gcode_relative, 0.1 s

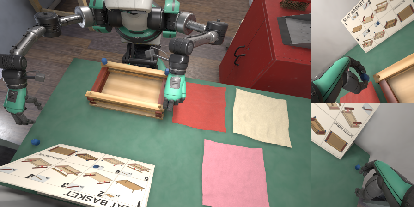R 783 -319 898, -2 -1 -100, 99 -15 -1, 45, tips 15 17 124, 24 77 126, 6 77 125, -10 40 66, -21 39 59. L 694 223 942, 1 0 -100, -100 4 -1, 20, tips 15 -29 124, 23 -63 126, 7 -64 125, -10 -43 56, -22 -41 51. Base. Camera 1012 198 1511, -48 -4 -88, -10 99 1

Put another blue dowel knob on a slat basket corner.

T2 G91 G1 X-2.1 Y-9.2 Z-3.0 A0.5 B0.1 C-0.5 S5.0
